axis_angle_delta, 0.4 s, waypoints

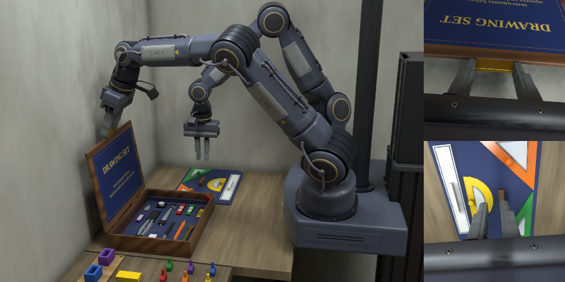R 461 -139 122, 0 0 -100, 100 -1 0, 16. L 657 131 294, 37 0 -93, 1 100 0, 50. Base. Camera 92 1321 695, 21 -92 -33, -98 -22 -3

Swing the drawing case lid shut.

left position: -2.2 0.0 0.3; rotation: 0.27 0.96 -0.02 0.2; gripper: 4.1
base: 0.0 0.0 0.0
